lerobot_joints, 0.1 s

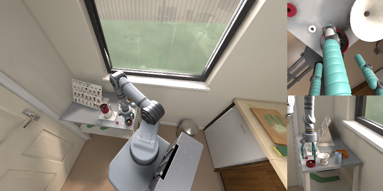R joints 70 -63 68 119 1 -9 -31, 397 -180 77, 0 0 -100, 46 -89 0, 92. Torso joints 937. Base. Camera -13 105 989, 40 -53 -75, -80 -60 0
{"j1.pos": 69.6, "j2.pos": -62.9, "j3.pos": 68.2, "j4.pos": 119.2, "j5.pos": 0.8, "j6.pos": -8.5, "j7.pos": -30.9, "grip.pos": 72, "t1.pos": 937.0, "forward.pos": 0.0, "left.pos": 0.0, "turn_left.pos": 0.0}

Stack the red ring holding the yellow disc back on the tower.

{"j1.pos": 69.6, "j2.pos": -63.0, "j3.pos": 68.0, "j4.pos": 119.2, "j5.pos": 1.6, "j6.pos": -8.3, "j7.pos": -31.5, "grip.pos": 72, "t1.pos": 937.0, "forward.pos": 0.0, "left.pos": 0.0, "turn_left.pos": 0.0}
